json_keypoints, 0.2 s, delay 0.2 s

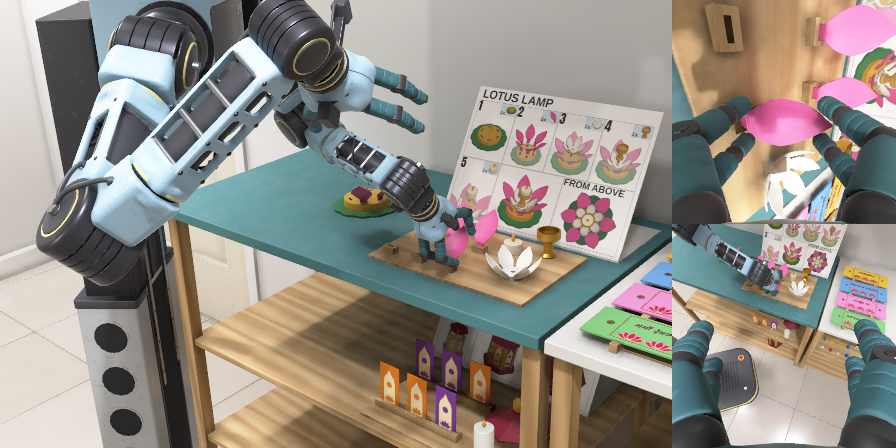R 344 -274 459, 25 78 -57, 96 -27 5, 112, tips 19 -66 131, 19 66 131, -19 66 131, -19 -66 131. L 459 224 58, 39 53 -75, 45 60 66, 53, tips 19 35 131, 19 -35 131, -19 -35 131, -19 35 131. Base. Camera 436 -1296 739, -12 91 -38, 99 11 -6
{"right": {"points": [314.2, -368.1, 527.5, 280.3, -256.8, 455.4, 407.1, -291.7, 462.1], "thumb": [18.6, -65.8, 131.2], "index": [18.6, 65.7, 131.2], "middle": [-18.6, 65.7, 131.2], "ring": [-18.6, -65.7, 131.2]}, "left": {"points": [411.4, 160.3, 148.3, 475.2, 245.9, 82.4, 442.0, 202.1, 34.0], "thumb": [19.1, 35.0, 130.6], "index": [18.6, -34.5, 130.8], "middle": [-18.6, -34.6, 130.7], "ring": [-18.6, 34.9, 131.2]}, "base": [0.0, 0.0, 0.000]}

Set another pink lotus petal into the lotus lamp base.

{"right": {"points": [314.1, -368.2, 527.5, 280.2, -256.9, 455.3, 407.0, -291.8, 462.1]}, "left": {"points": [412.6, 161.7, 145.9, 476.8, 247.6, 80.4, 443.1, 203.1, 31.2], "thumb": [19.1, 34.3, 130.7], "index": [18.6, -35.8, 131.6], "middle": [-18.6, -33.9, 130.7], "ring": [-18.6, 34.8, 131.3]}}
